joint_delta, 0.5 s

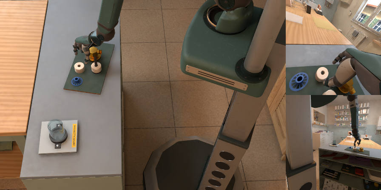R joints 6 92 74 -26 23, 646 -38 879, 11 23 -97, 91 -42 0, 39, tips 15 10 124, 15 84 125, 6 44 74. Torso joints 980. Base. Camera -23 890 2120, 21 -55 -81, -92 -39 2

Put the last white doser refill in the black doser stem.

R484589381530501501t500500500i500500500m500500499 B500500500
